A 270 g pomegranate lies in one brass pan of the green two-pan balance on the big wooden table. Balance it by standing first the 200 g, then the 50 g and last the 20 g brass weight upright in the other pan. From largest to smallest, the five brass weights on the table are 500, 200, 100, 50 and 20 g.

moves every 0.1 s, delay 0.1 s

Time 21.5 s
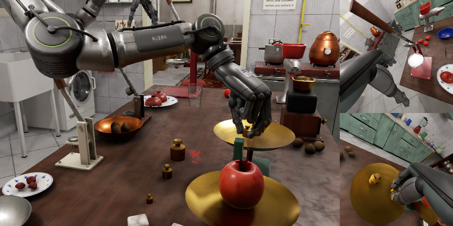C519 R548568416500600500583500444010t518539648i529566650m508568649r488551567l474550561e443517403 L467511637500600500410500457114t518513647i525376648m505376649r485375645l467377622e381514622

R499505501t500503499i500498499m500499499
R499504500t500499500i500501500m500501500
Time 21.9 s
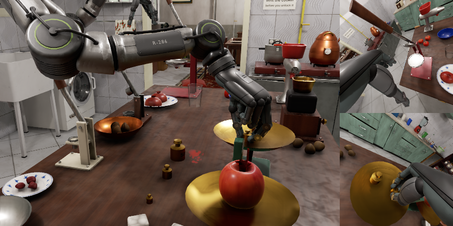C519 R549571416500600500583500444012t518538648i529567650m508569649r488551567l474550561e443517404 L467511637500600500410500457114t518513647i525376648m505376649r485375645l467377622e381514622

Ri500501500m500501500
Rt500497500i500503500m500503500
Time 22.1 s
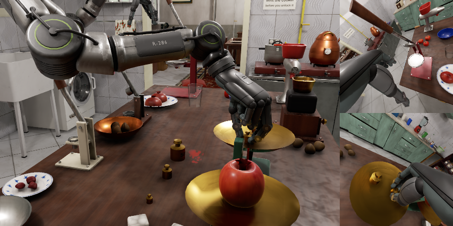C519 R549571416500600500583500444014t518537648i529568650m508569649r488551567l474550561e443517404 L467511637500600500410500457114t518513647i525376648m505376649r485375645l467377622e381514622

Rt500494500i500510500m500509500r500499502l501498502
Rt500493500i499512499m500510500r500499504l501497504
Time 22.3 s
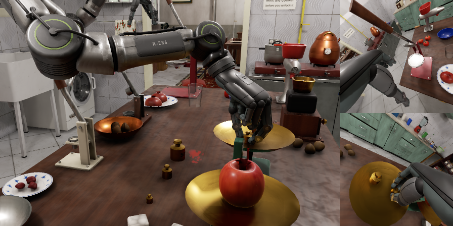C519 R549571416500600500583500444016t518536648i529569650m508570649r488551567l474550561e443517404 L467511637500600500410500457114t518513647i525376648m505376649r485375645l467377622e381514622

Rt500496500i500509500r501496506l501498506
Rt500499500m500503500r500498507l500499504
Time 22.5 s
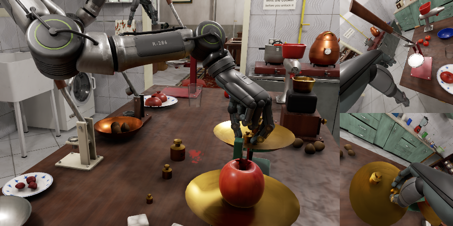C519 R549571416500600500583500444027t517532648i528576650m508577649r488550569l474548563e443517404 L467511637500600500410500457114t518513647i525376648m505376649r485375645l467377622e381514622

R498497501t500501500i500501500r500500505
R498496501i500499500r500501504l500500502
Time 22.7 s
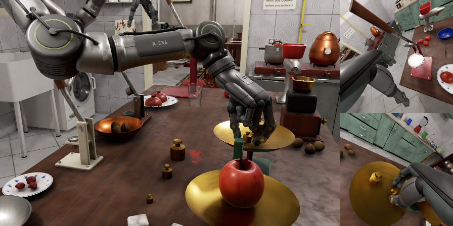C519 R549571416500600500583500444032t517530648i528580650m508580649r488547573l474547566e443517404 L467511637500600500410500457114t518513647i525376648m505376649r485375645l467377622e381514622

R498491501r500500503
R498484500l501500502
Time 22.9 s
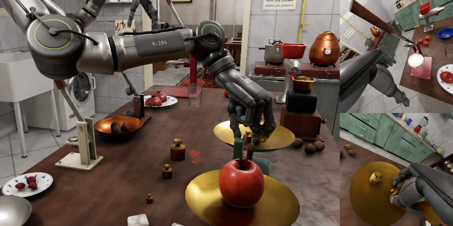C519 R549571416500600500583500444032t517531648i528580649m508580649r488548575l474547567e443517404 L467511637500600500410500457114t518513647i525376648m505376649r485375645l467377622e381514622

R494478500r500500502l501500502
R488474500500501500500l501500502
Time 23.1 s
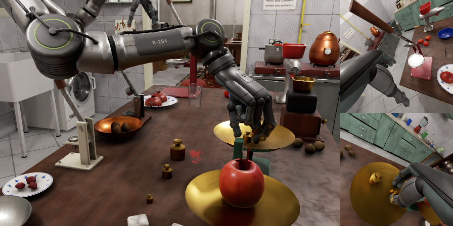C519 R549570416500600500583500444031t517531648i528580650m508580649r488548577l474547568e443517404 L467511637500600500410500457114t518513647i525376648m505376649r485375645l467377622e381514622

R473477497500503500500l500500502
R458482492500506500500
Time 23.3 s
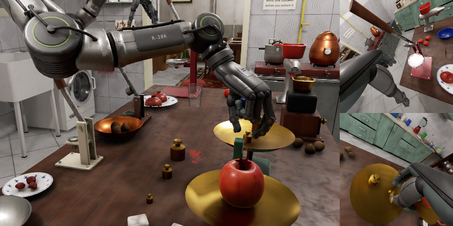C519 R548566416500600500582500443031t517531648i528580650m508580649r488548578l475547570e443516402 L467511637500600500410500457114t518513647i525376648m505376649r485375645l467377622e381514622

R443491485500511500500l500500501
R433500481500515501500
